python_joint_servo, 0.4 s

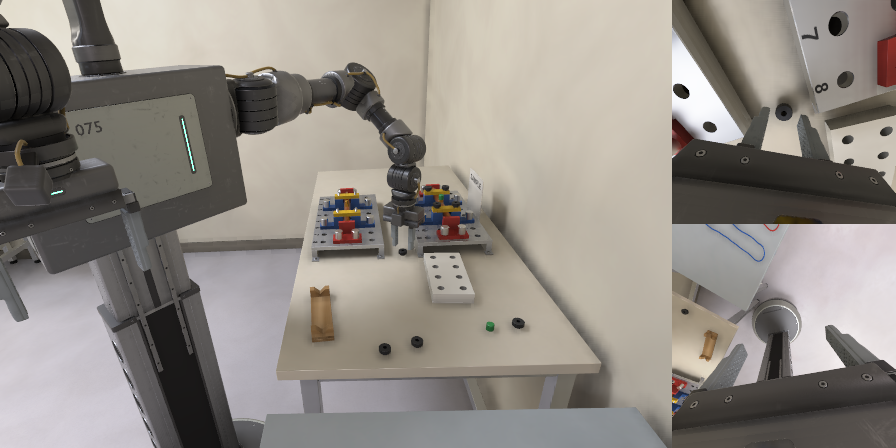R joints 119 27 -81 138 -84 34 -155, 351 -160 390, 0 0 -100, 0 -100 0, 110. L joints 84 102 -126 104 -49 -8 9, 187 637 38, 0 0 -100, 98 18 0, 40. Torso joints 855. Camera 801 -205 611, -66 61 -43, 70 71 -6
right.servo_j([2.080, 0.465, -1.420, 2.404, -1.469, 0.585, -2.705])
right.gripper.move(0.110)
left.servo_j([1.460, 1.785, -2.192, 1.822, -0.852, -0.145, 0.156])
left.gripper.move(0.040)
torso.move(0.855)

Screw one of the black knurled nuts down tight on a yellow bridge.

right.servo_j([2.079, 0.465, -1.420, 2.403, -1.469, 0.585, -2.706])
left.servo_j([1.452, 1.767, -2.225, 1.808, -0.810, -0.144, 0.155])
